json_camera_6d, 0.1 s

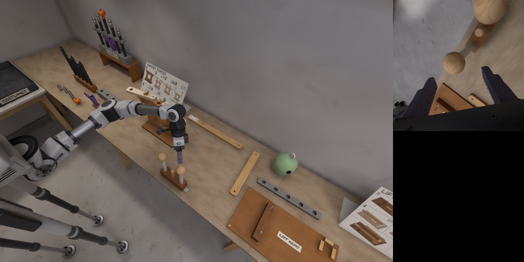R -81 119 855, 1 87 49, -14 -48 86, 72. Base. Camera 1050, 5 -61 -79
{"arm": {"position": [-0.081, 0.119, 0.855], "rotation": [-0.991, 0.078, -0.112, -0.136, -0.485, 0.864], "gripper": 0.072}, "base": [0.000, 0.000, 0.000]}

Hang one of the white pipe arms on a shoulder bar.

{"arm": {"position": [-0.079, 0.128, 0.851], "rotation": [-0.994, 0.061, -0.095, -0.113, -0.470, 0.875], "gripper": 0.072}, "base": [0.000, 0.000, 0.000]}
